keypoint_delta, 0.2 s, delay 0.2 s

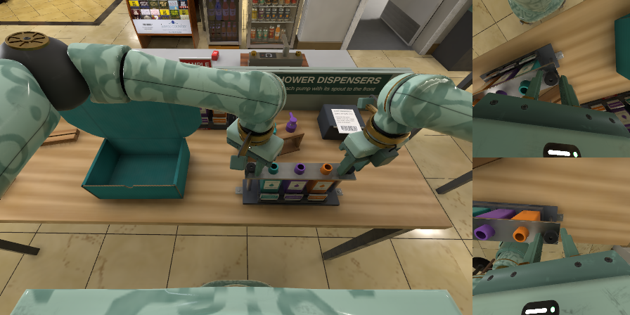R 282 414 257, -1 100 1, 96 0 27, 35. L 37 413 261, 0 100 0, -80 0 60, 33. Base. Head 0 55. Camera 1353, 0 82 57, 100 0 0

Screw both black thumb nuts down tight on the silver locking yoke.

R499500500534500510467499490 L500501499526500481473500520 B500500500
